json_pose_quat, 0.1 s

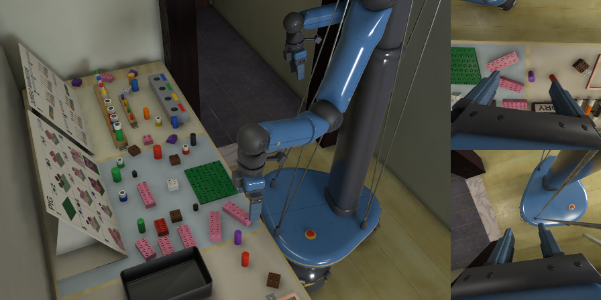R 73 -216 88, -19 -2 -98, -9 100 0, 46. L 462 438 137, 0 0 -100, 0 100 0, 94. Base. Camera 720 1219 1056, -18 -72 -67, -97 24 0
{"right": {"position": [0.073, -0.216, 0.088], "rotation": [0.095, 0.043, -0.995, 0.004], "gripper": 0.046}, "left": {"position": [0.462, 0.438, 0.137], "rotation": [0.001, 0.000, 1.000, 0.000], "gripper": 0.094}, "base": [0.000, 0.000, 0.000]}

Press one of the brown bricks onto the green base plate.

{"right": {"position": [0.075, -0.216, 0.088], "rotation": [0.096, 0.043, -0.994, 0.003]}, "left": {"position": [0.464, 0.438, 0.136], "rotation": [0.000, 0.000, 1.000, 0.000]}, "base": [0.019, -0.007, 0.036]}
